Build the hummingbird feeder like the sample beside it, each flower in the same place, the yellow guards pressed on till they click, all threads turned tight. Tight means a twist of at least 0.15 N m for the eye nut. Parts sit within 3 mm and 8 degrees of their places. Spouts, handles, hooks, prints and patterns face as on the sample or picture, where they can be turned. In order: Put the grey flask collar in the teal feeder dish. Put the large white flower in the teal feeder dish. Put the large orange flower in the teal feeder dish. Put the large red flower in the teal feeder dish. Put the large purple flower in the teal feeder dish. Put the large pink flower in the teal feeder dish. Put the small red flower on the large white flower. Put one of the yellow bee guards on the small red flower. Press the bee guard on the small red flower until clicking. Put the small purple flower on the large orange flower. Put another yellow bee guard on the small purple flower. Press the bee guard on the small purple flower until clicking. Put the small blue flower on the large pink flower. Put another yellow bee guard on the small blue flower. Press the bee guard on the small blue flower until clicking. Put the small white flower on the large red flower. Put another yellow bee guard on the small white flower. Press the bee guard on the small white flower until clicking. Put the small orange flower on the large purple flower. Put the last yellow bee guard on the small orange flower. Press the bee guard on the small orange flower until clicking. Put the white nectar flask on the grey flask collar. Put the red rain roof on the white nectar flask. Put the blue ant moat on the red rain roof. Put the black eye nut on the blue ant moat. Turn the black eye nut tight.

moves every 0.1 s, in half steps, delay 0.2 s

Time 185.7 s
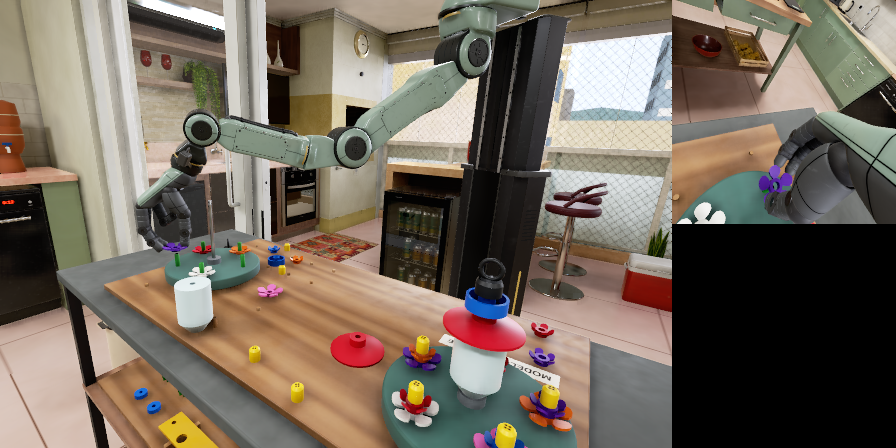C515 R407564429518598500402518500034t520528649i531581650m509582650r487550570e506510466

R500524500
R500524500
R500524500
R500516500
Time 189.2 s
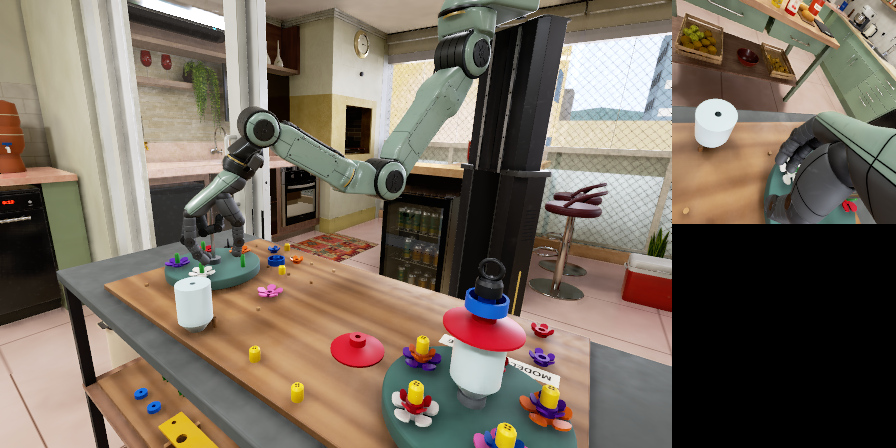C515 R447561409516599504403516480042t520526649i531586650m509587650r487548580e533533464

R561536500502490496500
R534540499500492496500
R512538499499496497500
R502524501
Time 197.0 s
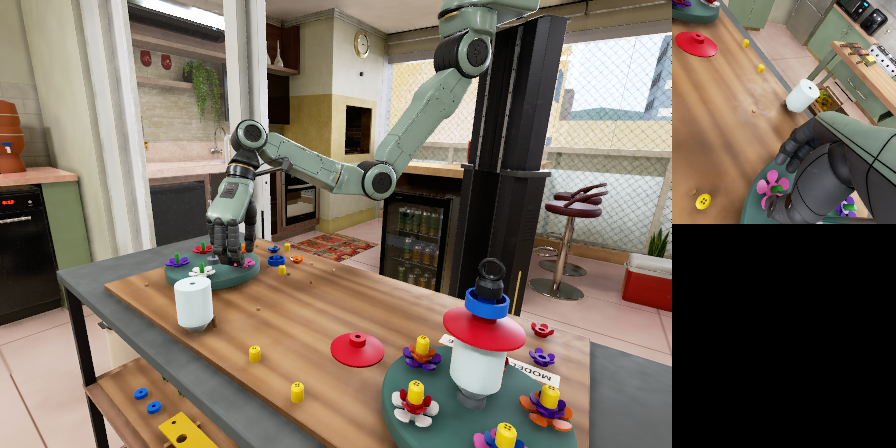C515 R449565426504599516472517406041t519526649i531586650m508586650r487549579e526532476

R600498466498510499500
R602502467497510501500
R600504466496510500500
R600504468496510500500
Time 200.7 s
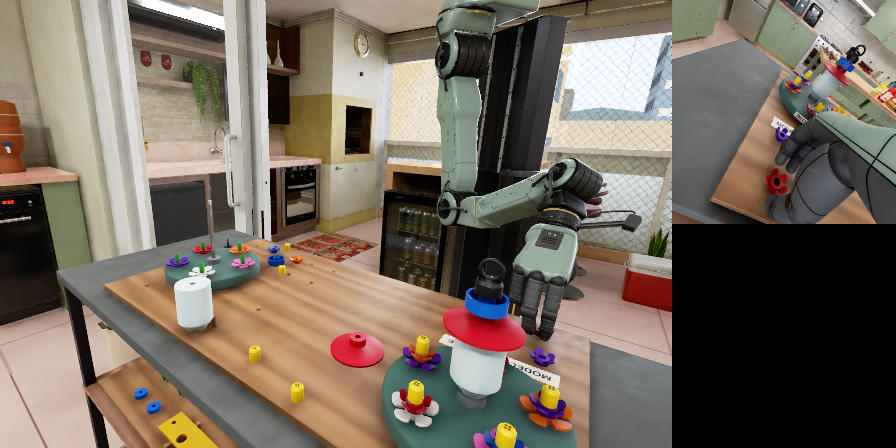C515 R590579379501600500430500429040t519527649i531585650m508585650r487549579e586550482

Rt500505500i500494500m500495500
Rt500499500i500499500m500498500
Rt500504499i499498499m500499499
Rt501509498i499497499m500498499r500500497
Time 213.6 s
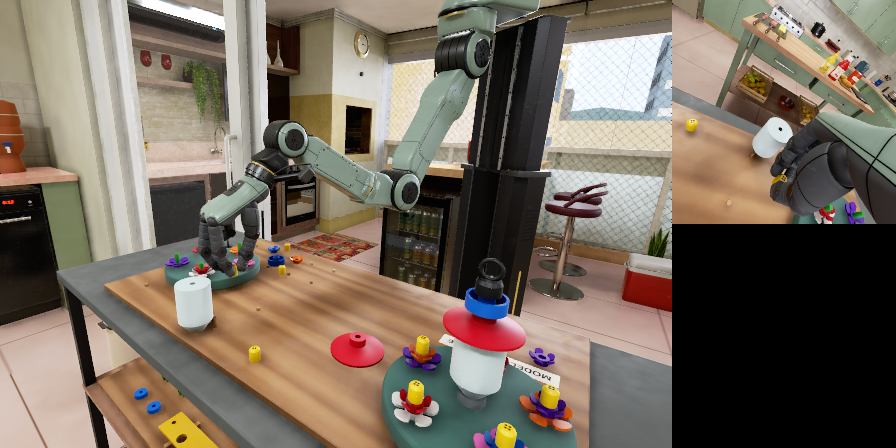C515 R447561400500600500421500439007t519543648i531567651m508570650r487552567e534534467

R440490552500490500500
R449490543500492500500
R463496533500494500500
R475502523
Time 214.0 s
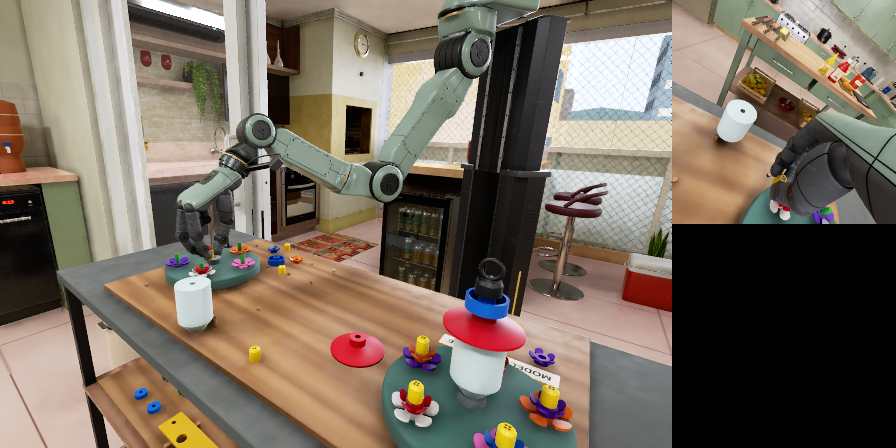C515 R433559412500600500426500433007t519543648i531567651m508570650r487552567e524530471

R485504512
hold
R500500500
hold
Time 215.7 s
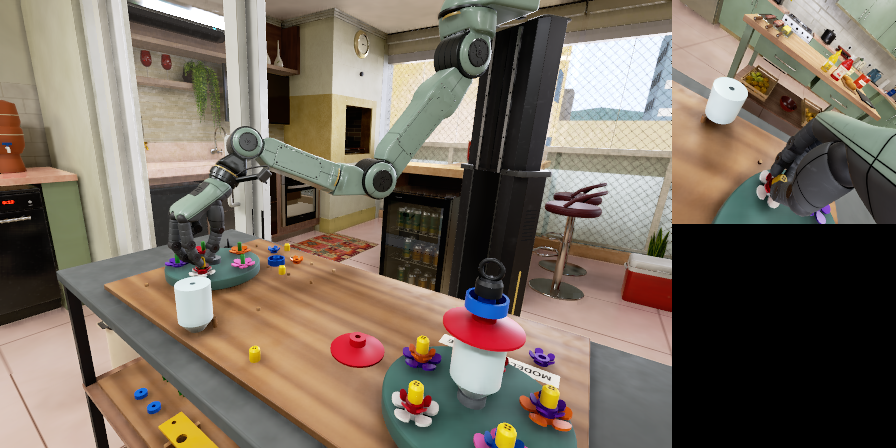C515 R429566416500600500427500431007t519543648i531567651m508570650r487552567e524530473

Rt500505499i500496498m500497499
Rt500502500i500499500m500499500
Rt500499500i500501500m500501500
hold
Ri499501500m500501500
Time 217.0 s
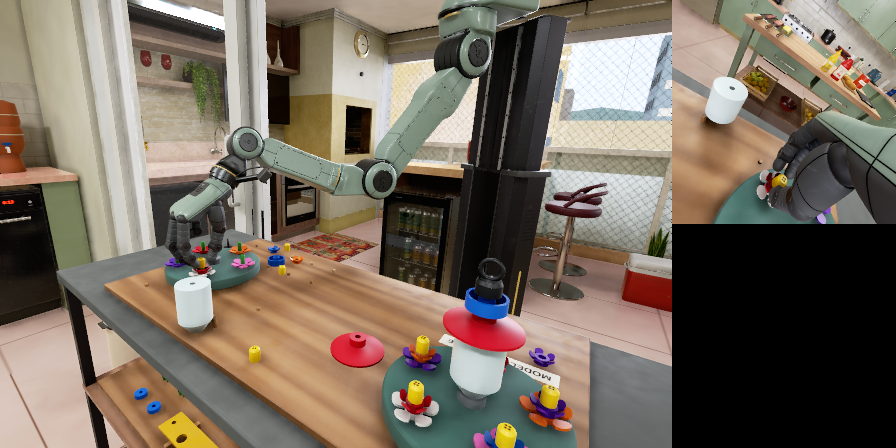C515 R429566416500600500427500431020t519537649i531576650m508576650r487549575e524530473

R500480504i500499500
R501468512
R506474523
R507490530
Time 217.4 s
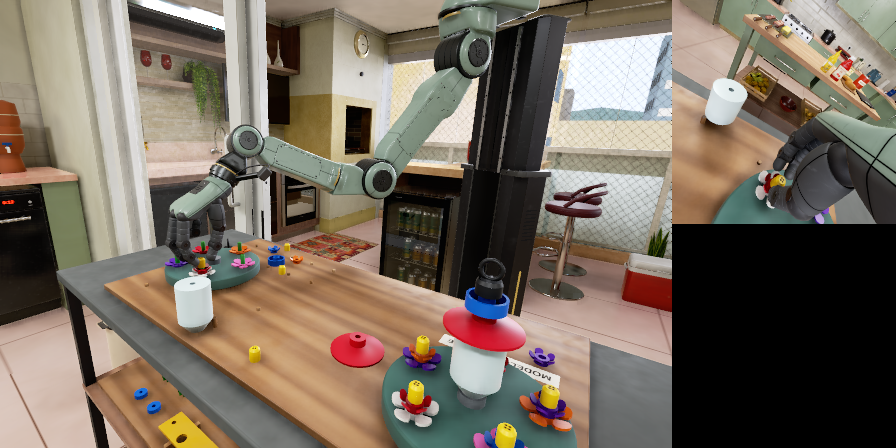C515 R429563416500600500427500431019t520537649i531575650m508575650r487548579e523530473

R504506522
R501520507
R500538500
R500552500
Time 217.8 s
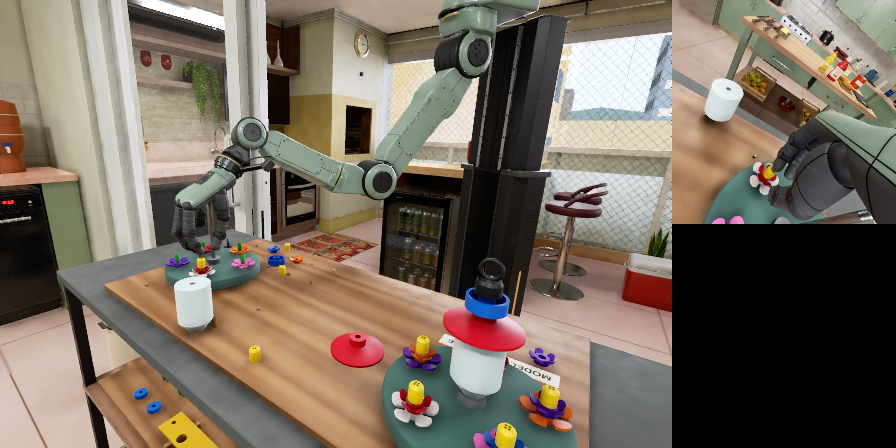C515 R430563421500600500427500431018t520537649i530574649m508575650r487548580e525531475

R503556504i501505502
R506552505
R506534505i501509504
R506514505507500495500i501510504
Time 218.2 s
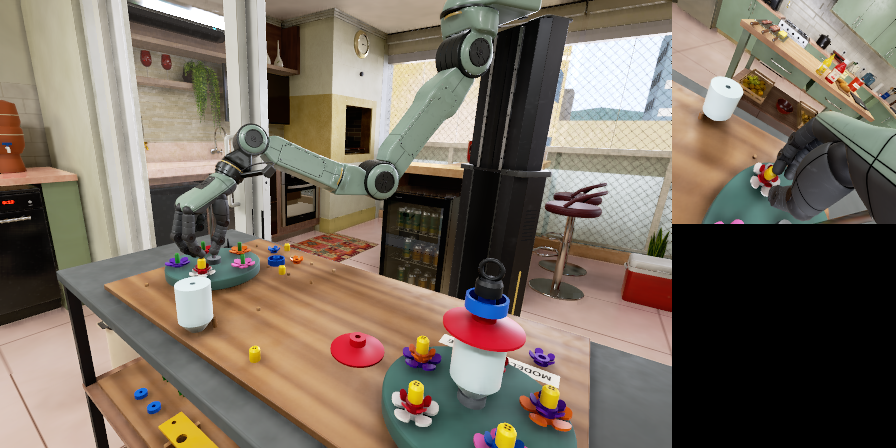C515 R429564420497600497427496431016t520537649i530569647m508575650r487548580e525531476

R505498503i501510504
R501488498i501509503
R497490480
R492500467t500502500i500497500m500498500
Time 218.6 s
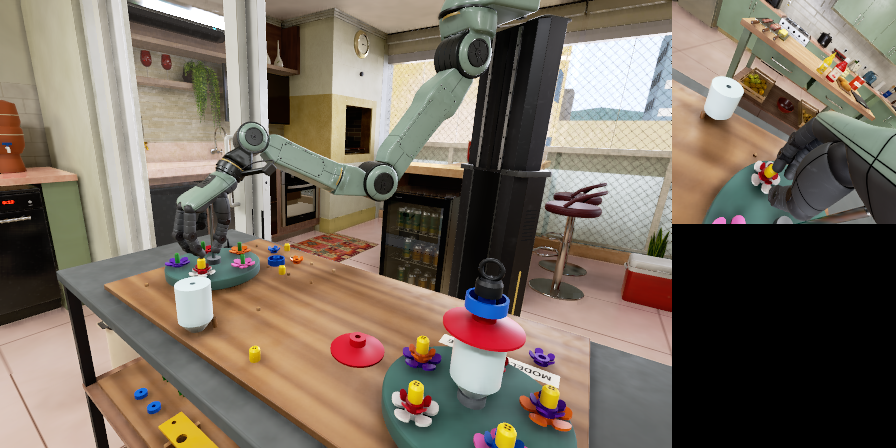C515 R430562421500600499427499431021t520537649i531579651m508575650r487548580e525531476

R495520475t500505500i500489499m500495500
R498532490i500489498
R499522497t500504500i500490499m500495500
R500508500t500504500i500493499m500495500
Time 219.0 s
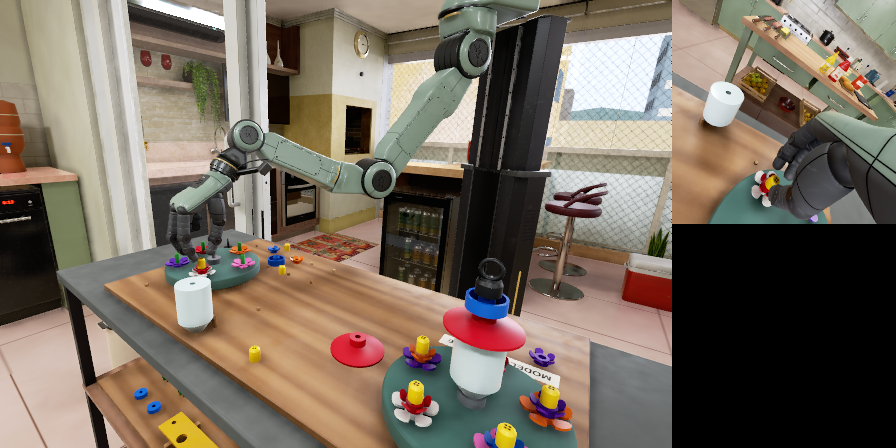C515 R429565416500600500427500431014t520540649i531573651m508572650r487548580e524530473

Rt500499500i499496500m500495500
Rt500502499m500499499
R502500501t500506498i499496498m500498498r500500499
R501498503t501511497i499494498m500497498r500500496
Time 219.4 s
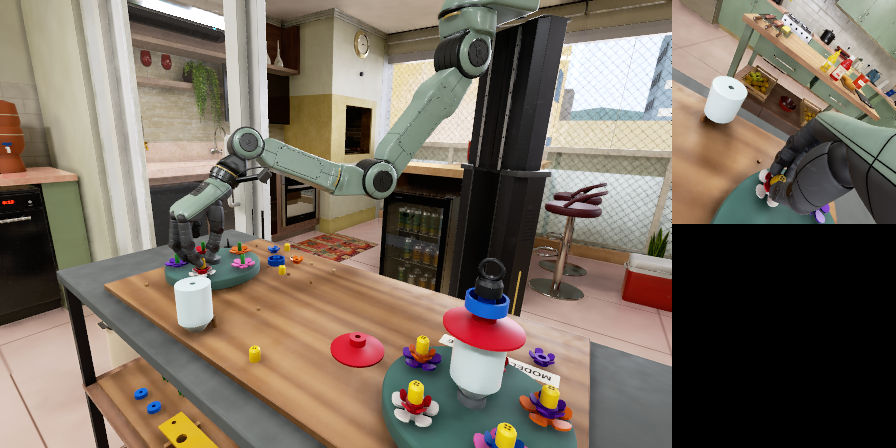C515 R428566416500600500427500431008t520541649i531568651m508568651r487548580e524530473

Rm500496498
R500496500t501507498i499495498r500500496
Rr500500497
Rt500508498r500500497
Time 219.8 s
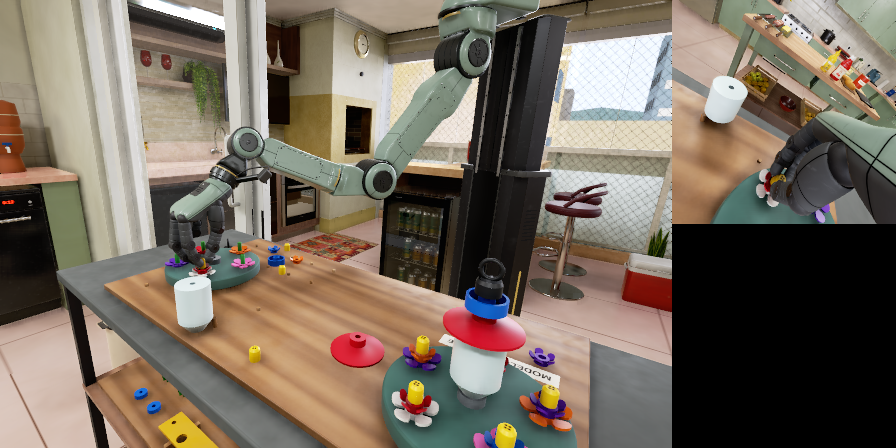C515 R429566416500600500427500431006t520543648i531567651m508569650r487549575e524530473

R500498500500498500500t501510497i498494498m500495498r500500497
R500500500500486500500r500501497
R499502502500474500500t501509497m500496498r500501497
R499502502500470500500t500507498i499495499m500497499r500501497
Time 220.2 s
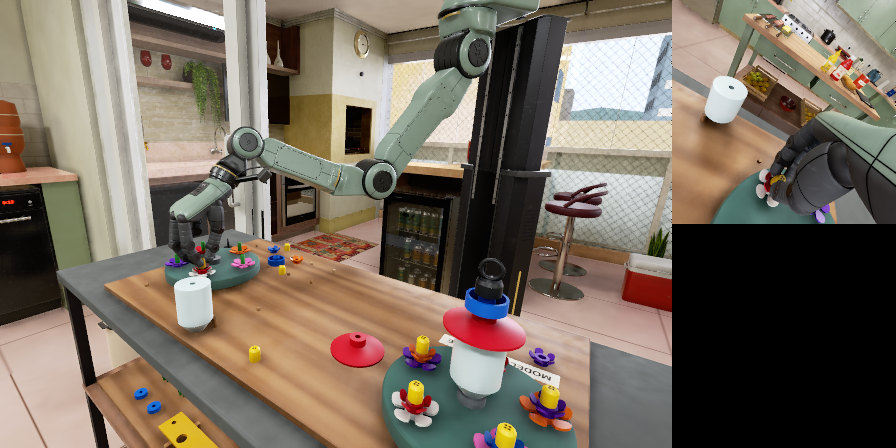C515 R429566416500600500430500428006t520543648i531567650m508568650r487549572e523529473

R499502502500472500500i499495498
R500502500500482500500t499508498i499494498r500501498
Rt499509497i499493497m500496498r500502499
Rt499510497
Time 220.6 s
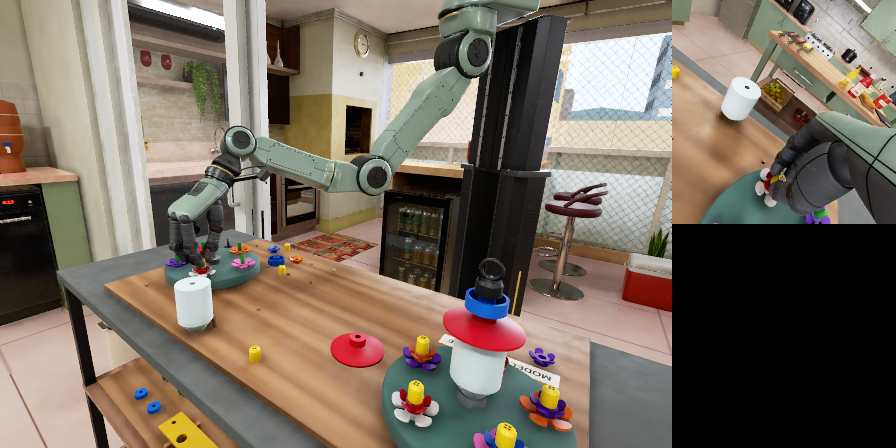C515 R428566416500600500445500417006t521543648i531568650m508568650r487550569e520527474

hold
Rt499507498i498496499m500498499r499500499
hold
Rt499503499i499498499m500499499
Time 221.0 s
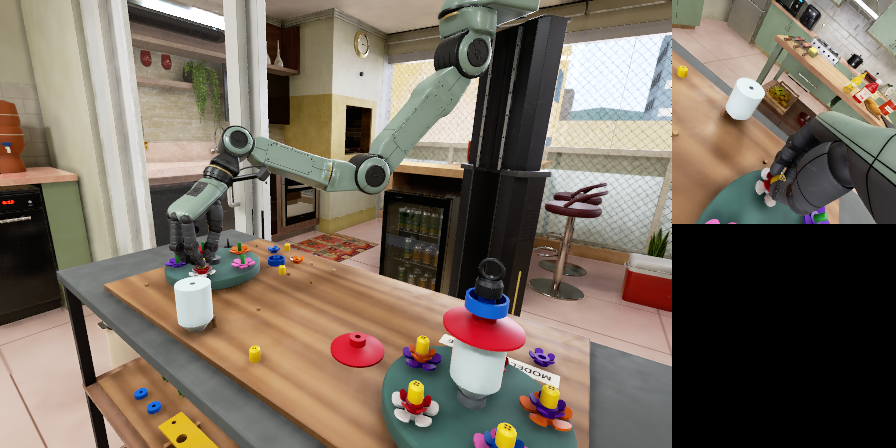C515 R428566416500600500446500416005t521543648i532567650m508568649r487552568e520527474

Rt501500500i501499500m500499500r501500501
Rt500499500i501500500m500500499
Rm500501500
Rt500499500i500501499
Rt500499500i500501499m500502500
Rt500495500i500506499m500506500
Rt499495500i500508500m500507501r500498505
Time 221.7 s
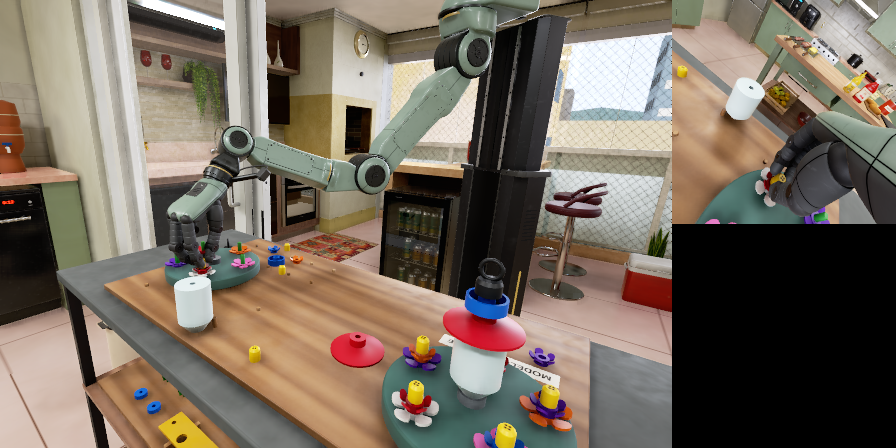C515 R428567416500600500446500416009t521541649i532569650m508570649r487552568e520527474

Rt499497500i499506500r500497508
Rm500501500r500497508
Ri499500500r500499506
R500498500r500500504
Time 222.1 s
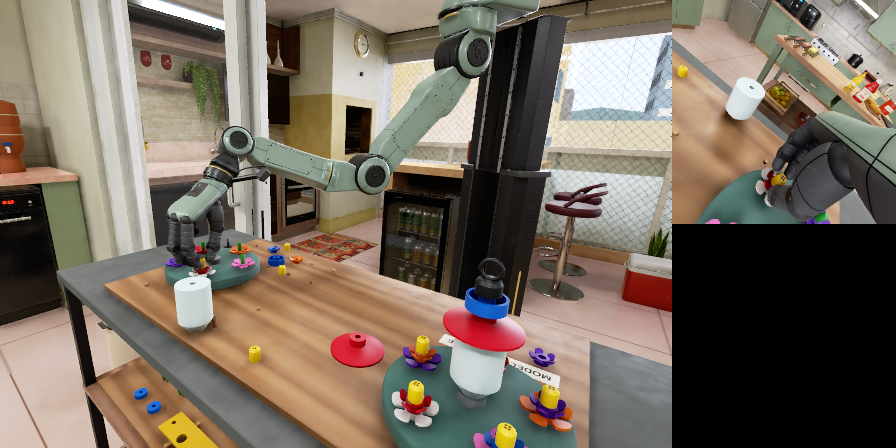C515 R428567416500600500446500416020t520537649i532576650m508576650r487549574e520527474

R504486500
R513468496
R536464487500498500500
R564476476500494500500
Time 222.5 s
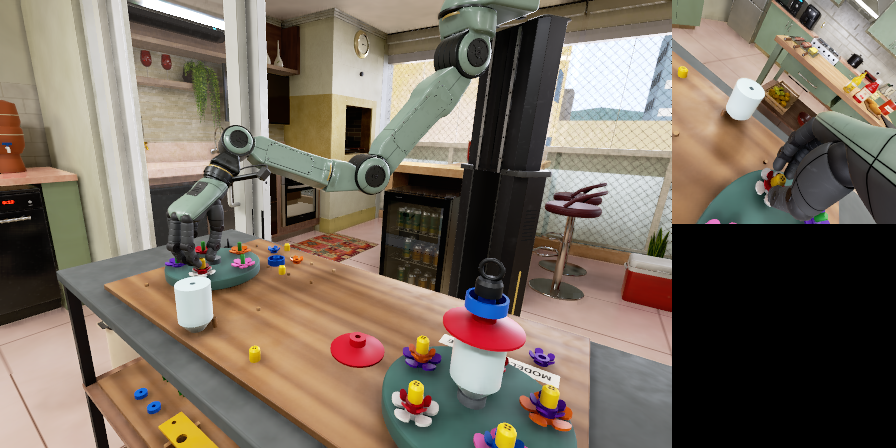C515 R430563416500600500445500416020t520537649i531576650m508576650r487548579e520527474

R583492468501494498500t500496500i500504500m500504500
R594500465501494498500t500492500i500507500m500507500
R597506464500494500500t500490500i500510500m500510500
R600508463500494500500
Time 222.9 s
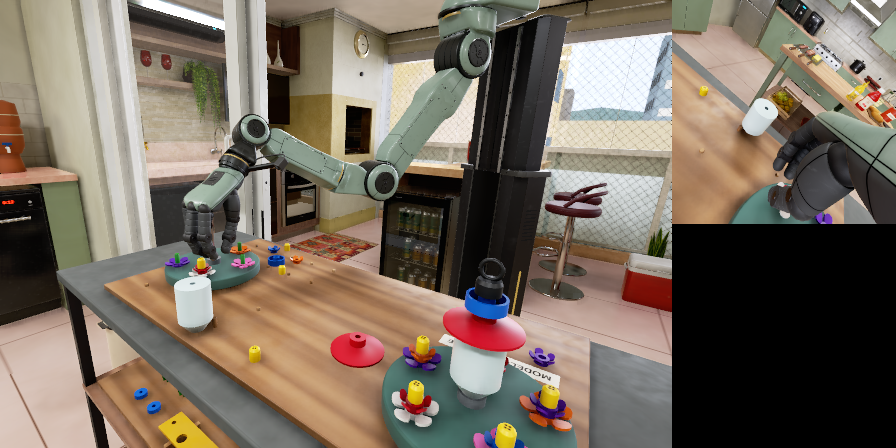C515 R444560410499600500448500414024t520535649i531578650m508578650r487548579e530534473

R600506463499494497500
R597506464499494497500
R597508464501494498500
R597508464501494498500
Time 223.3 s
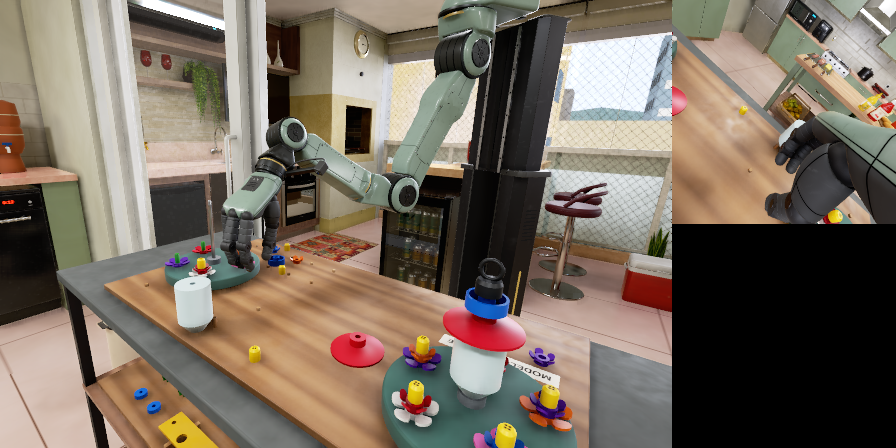C515 R468561401499600500453499412041t520527649i531586650m508586650r487548579e544541473

R597506464501492498500
R597506464501492498500
R597506464499494497500
R597506464498494499500
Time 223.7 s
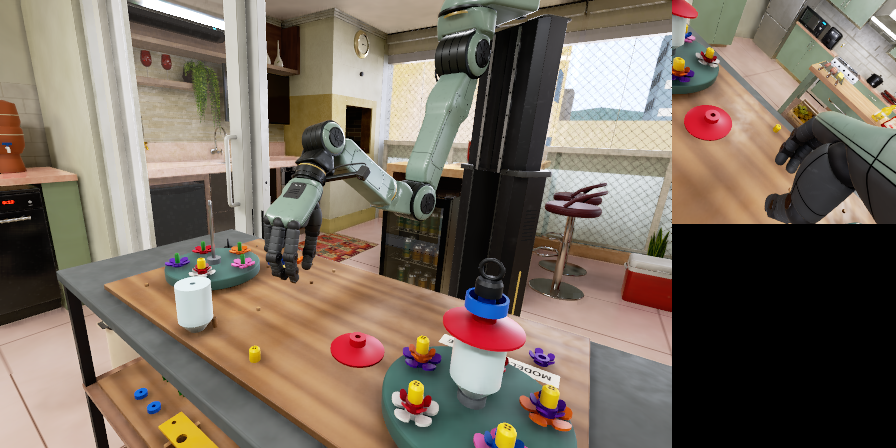C515 R490563393499600500457500410041t520527649i531586650m508586650r487548579e555545474

R597506464500494500500
R597508464501494498500
R595508463499494497500
R595506463498494499500
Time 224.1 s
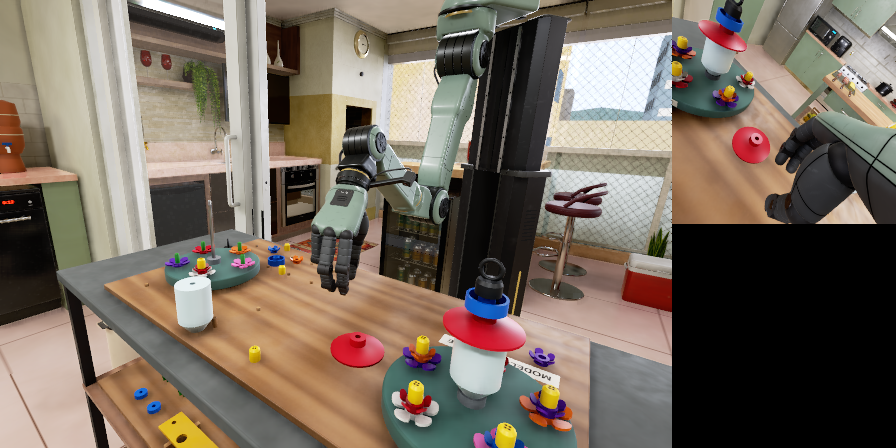C515 R512564385499600500461500408041t520527649i531586650m508586650r487548579e565548475

R597506464498492499500
R597506464501492498500
R597506464501494498500
R597506464498494499500
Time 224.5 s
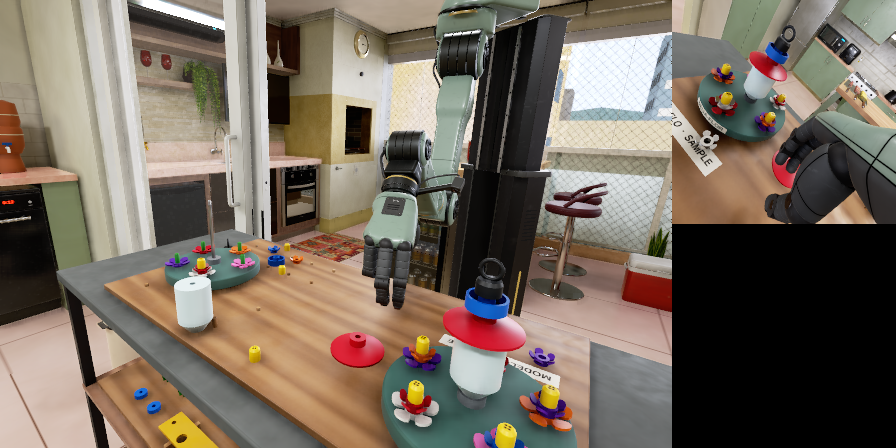C515 R531566378499600500465500406041t520527649i531586650m508586650r487548579e572549476

R597506464498494499500
R597506464501494498500
R595506463501494498500
R592508466498494499500
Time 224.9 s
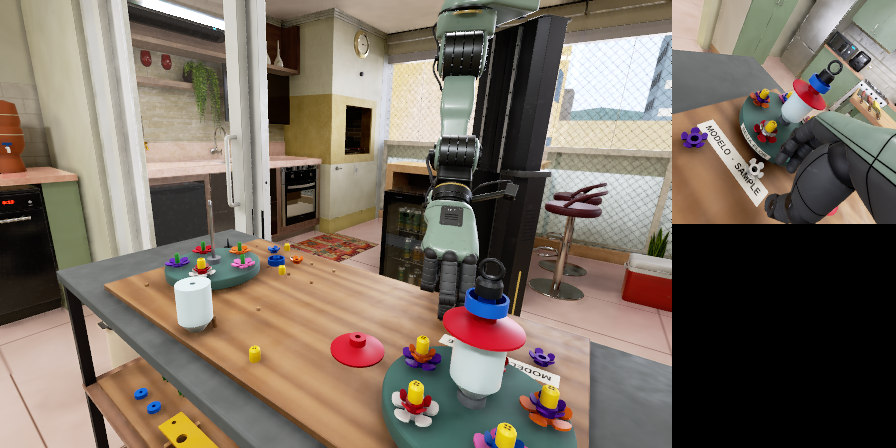C515 R555567369499600501470500405041t520527649i531586650m508586650r487548579e577549474

R583510468498494499500
R572508474498494499500
R556512479
R539520486499498497500
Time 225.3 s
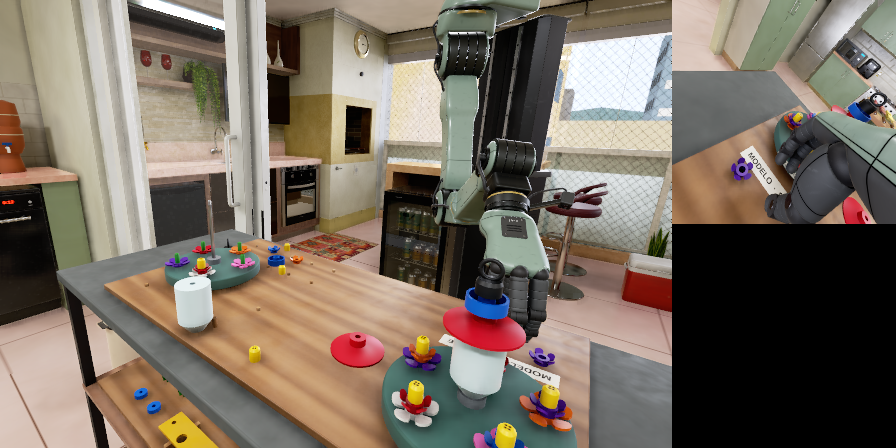C515 R572569363499600500474500404041t520527649i531586650m508586650r487548579e581548470

R522520493501498498500
hold
hold
hold
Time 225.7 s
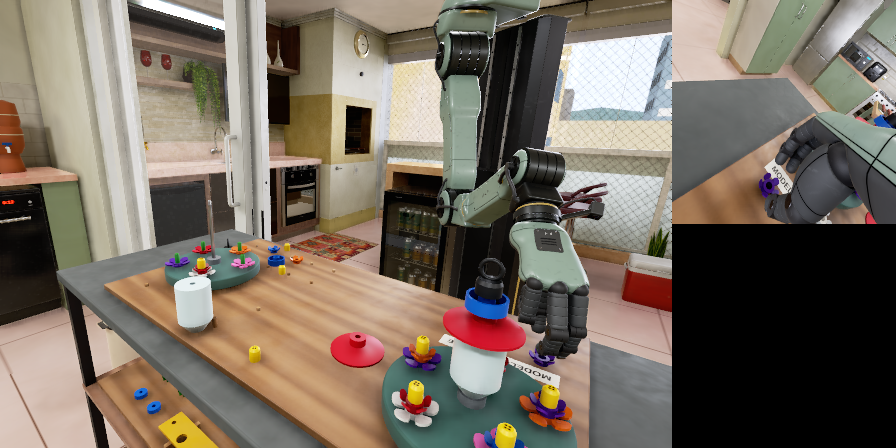C515 R579572360500600501475501403041t520527649i531586650m508586650r487548579e582548470

R500500500
R500502500
R500512500498496499500
R497522501498492499500
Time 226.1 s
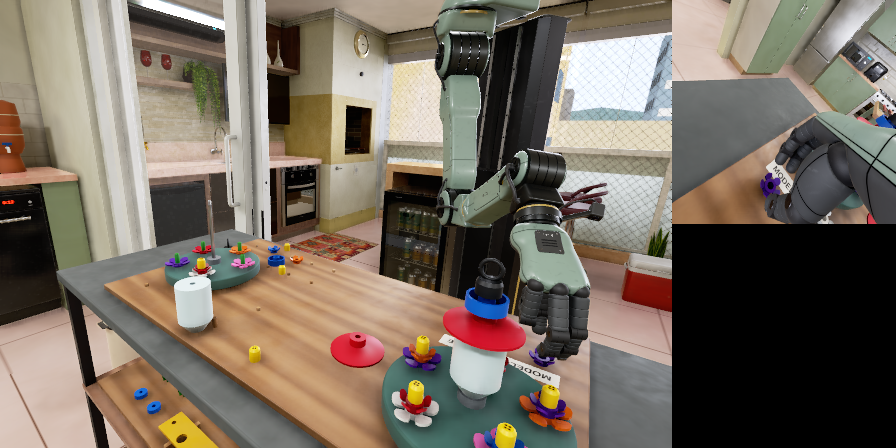C515 R579572360500600500475500403041t520527649i531586650m508586650r487548579e582548470

R497528501500494500500
R500528500t500503500i500499500m500499500
R502520501t500506500i500496500m500496500
R502508501
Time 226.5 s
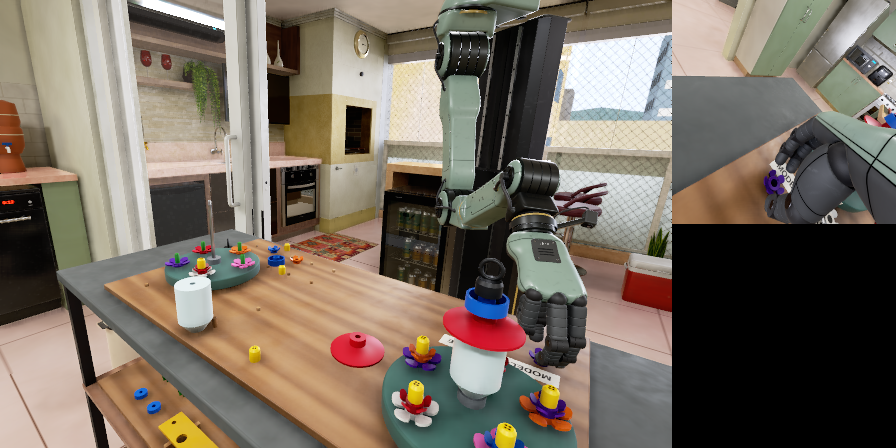C515 R579577360500600500479500402041t520527649i531586650m508586650r487548579e582548472

R500502500t500505500i500496500m500496500
Rt500504500i500496500m500496500
Rt500499500i500499500m500499500
Rt500503499
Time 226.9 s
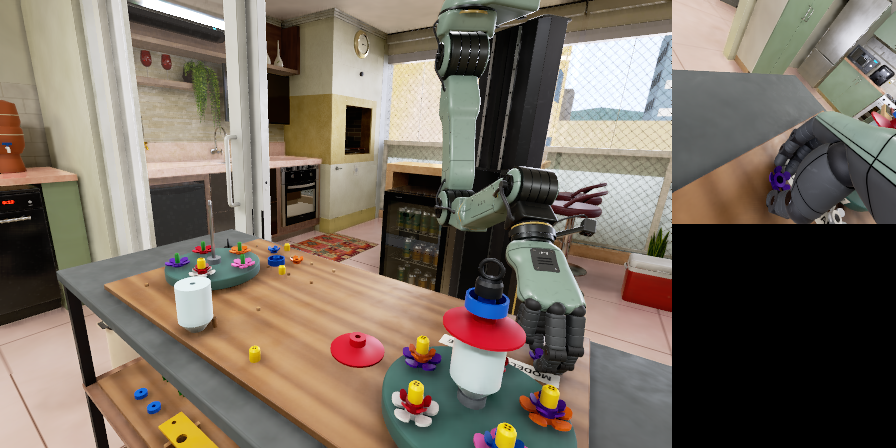C515 R579579360500600500479500402031t520532649i531582650m508582650r487548579e582548472

Rt500508498i499498499m500498499r500500497
Rt501511497i499497499m500496498r500500496
R499498502i499496499
R489480508500502500500r500500497
R477464515500506500500i500495499m500495499r500500497
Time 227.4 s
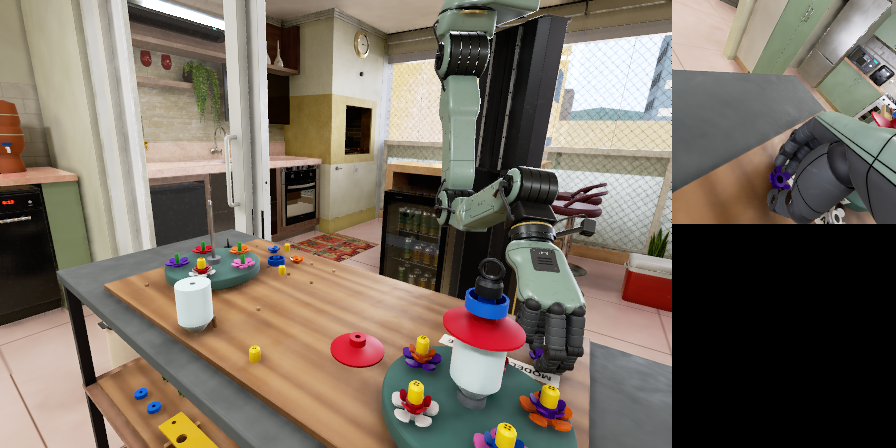C515 R579579360500600500479500402029t520534648i531582650m508582649r487549576e582548472

R453466530500512500500r500500497
R429476547500520500500r500500497
R415482556500524500500r500501497
R412486558502524501500
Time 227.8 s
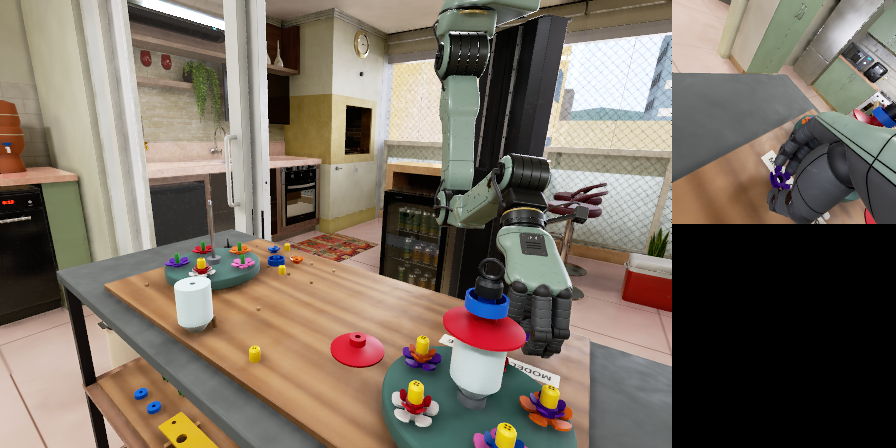C515 R569572367500600499470500405029t520534648i531582650m508581650r487549572e580549476

R412490558502524501500r500501497
R410492557502524501500
R410490557502524501500
R409490559501526503500r499502499
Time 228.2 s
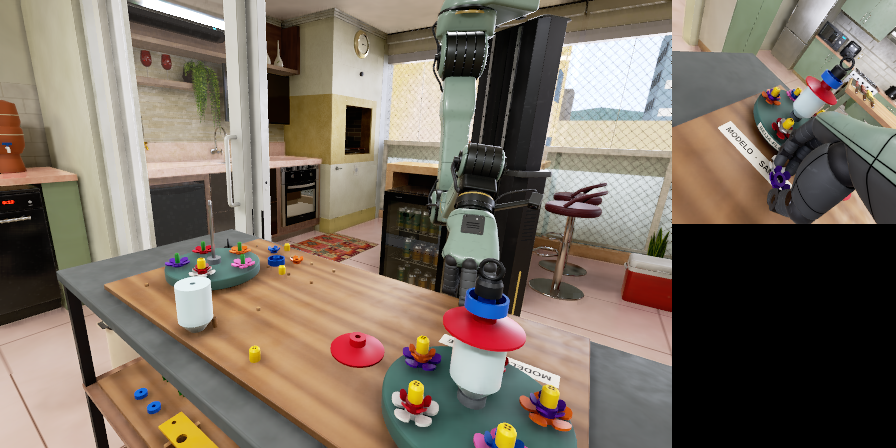C515 R552570378501600499455500411029t520534648i531582650m508581650r487550569e578551483

R409490559501526503500
R409490559502524501500
R408490557502524501500
R408490557501524503500
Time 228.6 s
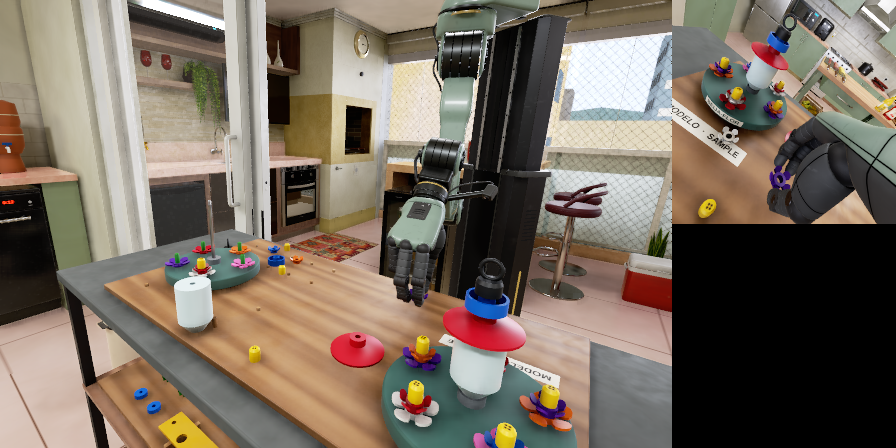C515 R532568391501600499439500421029t520534648i531582650m508581650r486552568e577551488

R410490557501524503500
R409490559502526501500
R409490559502526501500
R409490559501526503500
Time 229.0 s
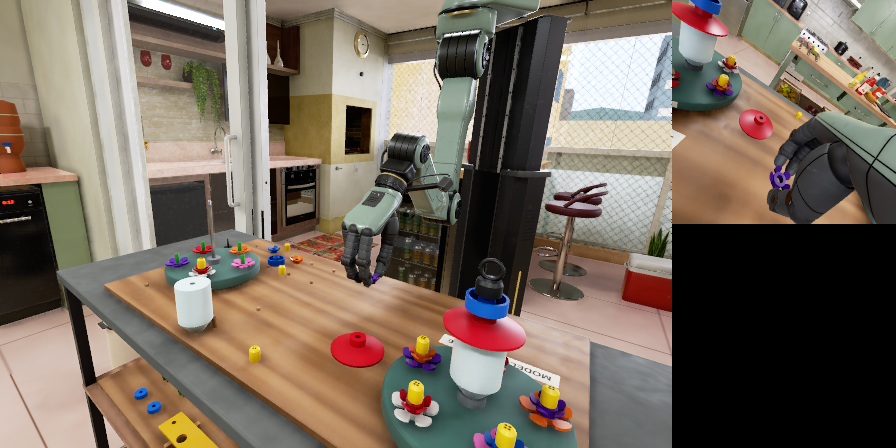C515 R510565406501600500424500435029t520534648i531582650m508581650r486552568e575551488

R410490557501524503500
R408490557502524501500
R407490558502526501500
R409490559502526501500
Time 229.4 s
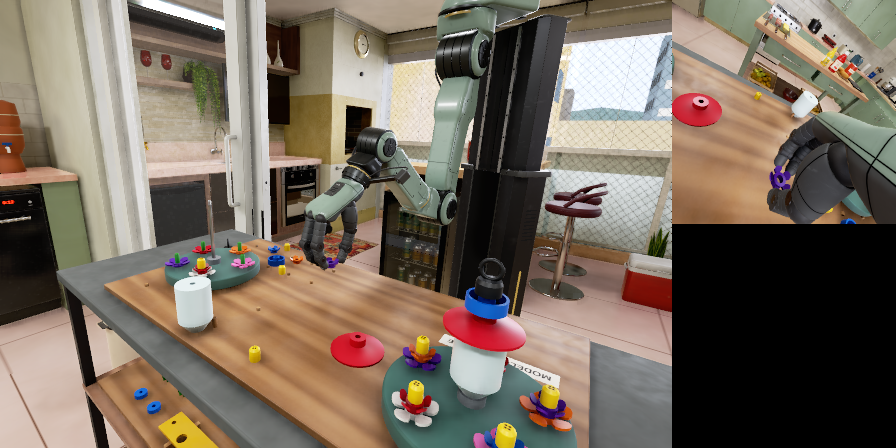C515 R493563417500600499414500448029t520534648i531582650m508581650r486552568e569550486

R410490557501524503500
R408490557501524503500
R407490558502524501500
R409490559502524501500
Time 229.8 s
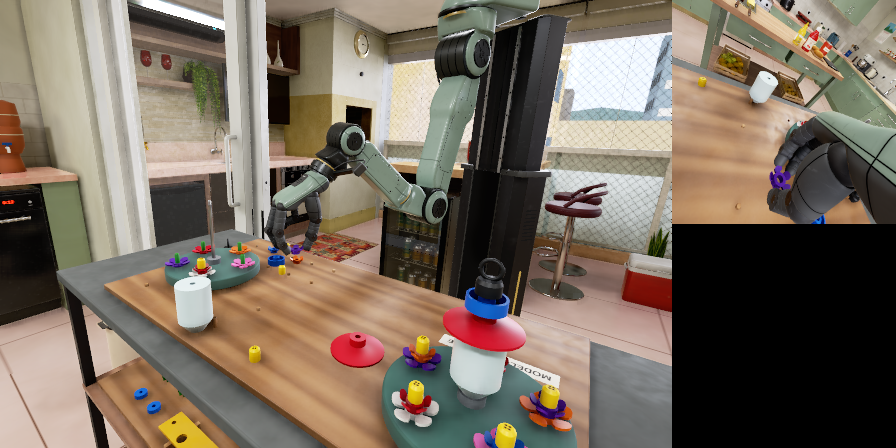C515 R473561430501600499406500465029t520534648i531582650m508581650r486552568e560548484

R410490557501524503500
R414490555501524503500
R424490547501522503500
R437494540501518503500
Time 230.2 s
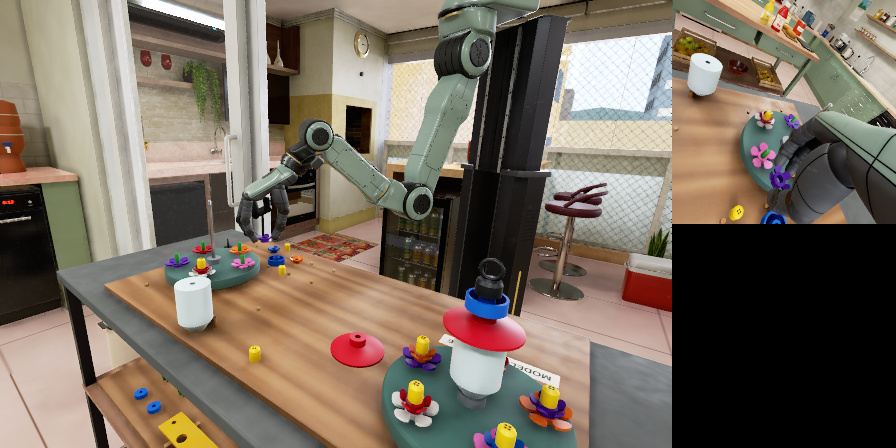C515 R451559444501600500401501485029t520534648i531582650m508581650r486552568e548545483

R451500531502512501500
R466502523500510500500
R480502512
R493502505501502503500
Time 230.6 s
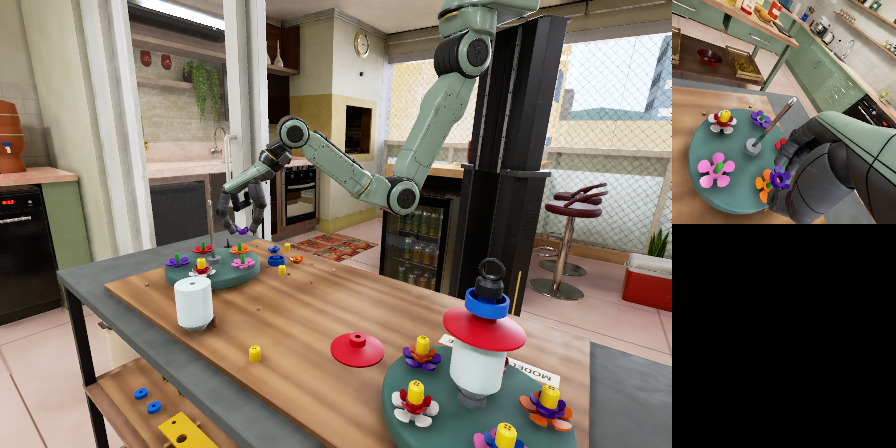C515 R440559451501600500400501495029t520534648i531582650m508581650r486552568e540542483

hold
R501500498
hold
hold
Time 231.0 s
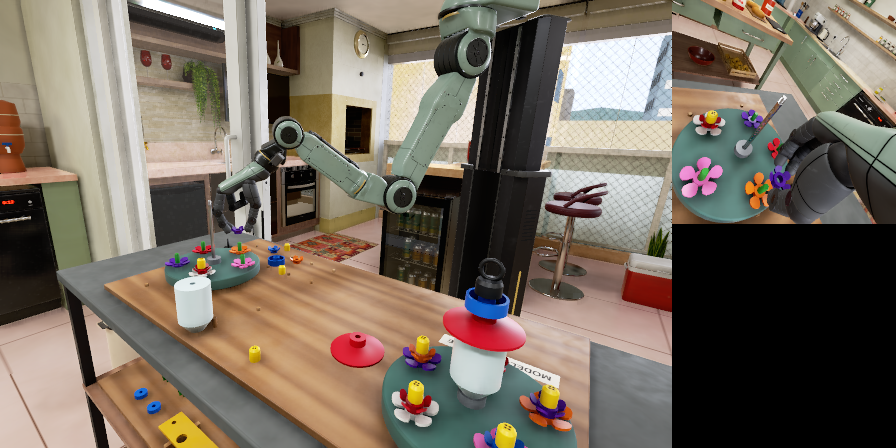C515 R438559452500600500400500497029t520534648i531582650m508581650r486552568e540542483

R502512496500496500500
R505524496500494500500
R505526498
R503518499
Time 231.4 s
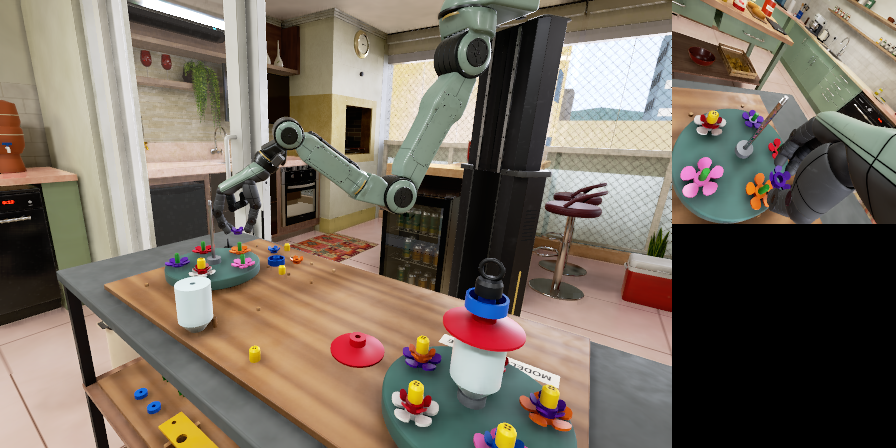C515 R439562452500600500400500494029t520534648i531582650m508581650r486552568e542542483

R498512499t500508499i499495499
R497510501
R500506500
R503504499
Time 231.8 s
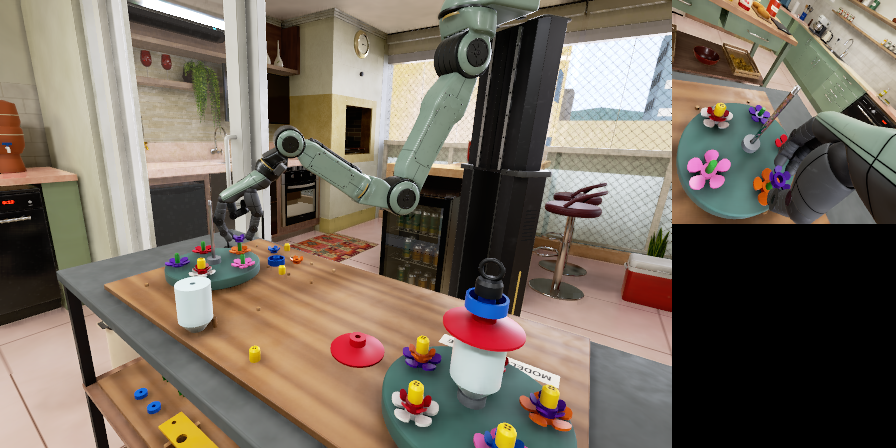C515 R439565452500600500400500494029t520533649i531581649m508581650r486552568e543543484

R503510499
R500516500
R500520500
R500518500
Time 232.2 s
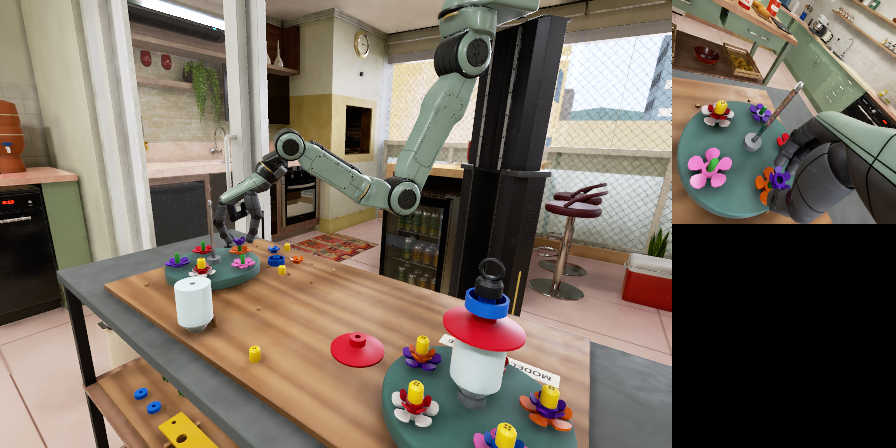C515 R439567451500600500400500494029t520533649i531581649m508581650r486552568e544543484

R500510500
hold
hold
Rt501504499i500498500m500498499
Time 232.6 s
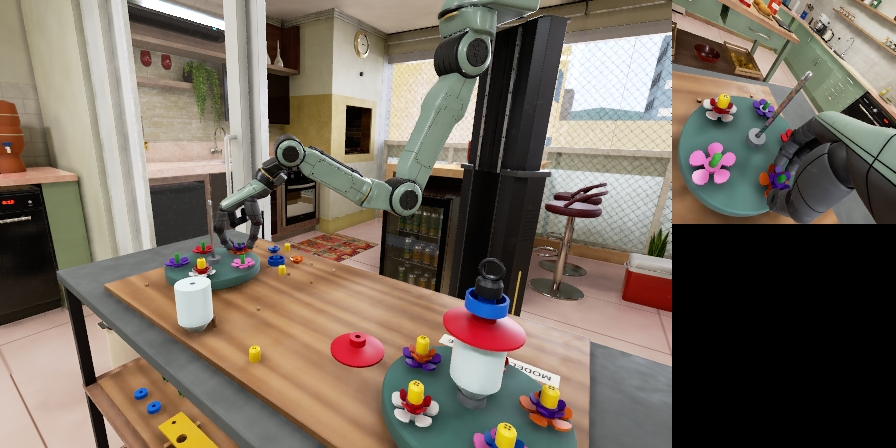C515 R439570451500600500400500494029t520533649i531581649m508581650r486552568e545544485

Rt500499500i500499500m500499500
Ri500501500m500501500
hold
Rt500499500i500501500m500501500
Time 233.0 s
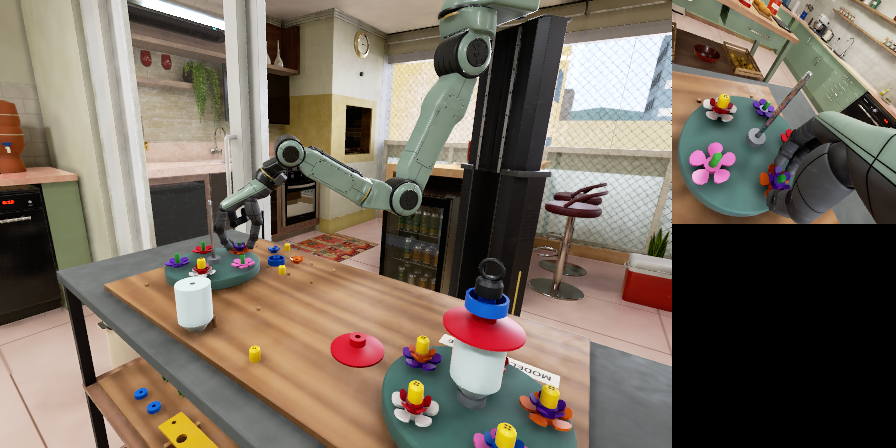C515 R439570451500600500400500494032t520531649i531582650m508582650r486552568e545544485

Ri500502500m500502500
Rt500497500i500503500m500503500
Ri500502500m500503500
Rt500498500i500500499
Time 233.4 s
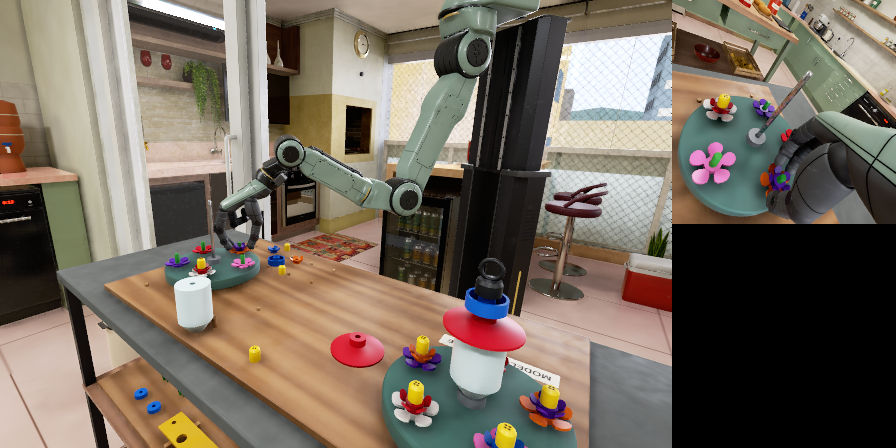C515 R439570451500600500400500494035t520530649i531584650m508584650r486552568e545544485

Ri500498500
R500498500
hold
R504486497t500499500m500499500r500499503
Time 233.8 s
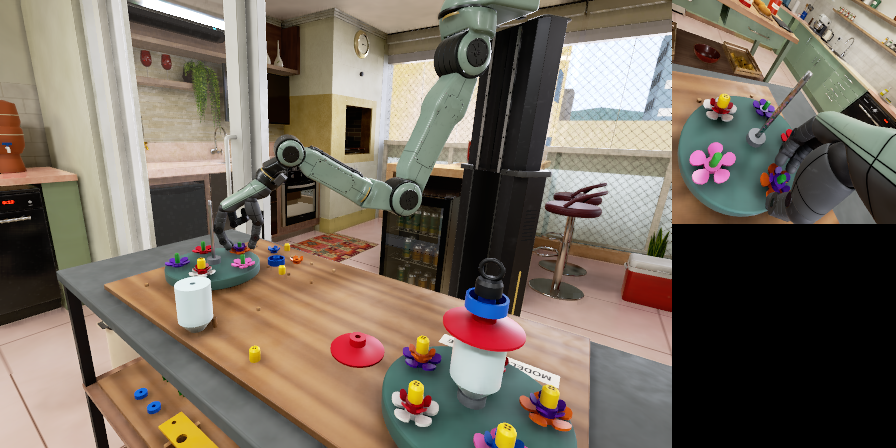C515 R439570451500600500400500494037t519529649i531584650m508586650r486552568e545544485

R510466494i500501500r500499506
R528462481500498500500r500499506
R557476464r500499507
R577490450501498498500t500504500i500497500m500497500r501498507
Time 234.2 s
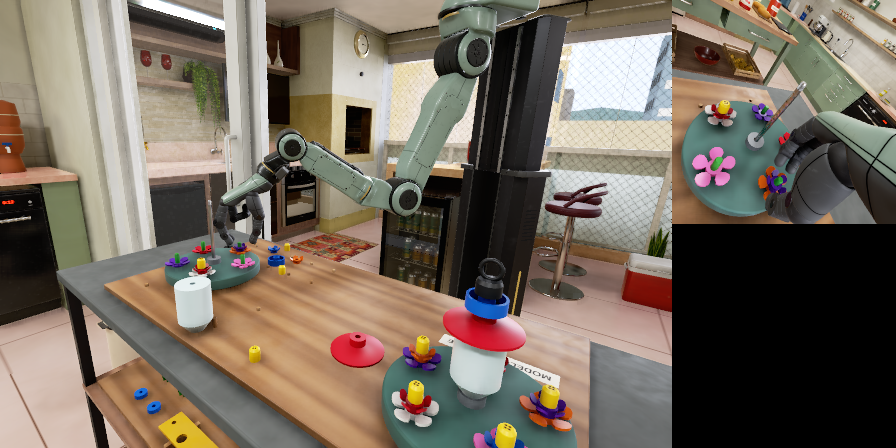C515 R442564449499600500400499494037t519528649i531584650m508585650r486551573e545544484

R584498437500496500500t500505500i500496500m500495500
R574504425t500505500i500496500
R560508414499498497500i499500500m500499500
R542508405499498497500t500506499i499498500m500498500r500500498
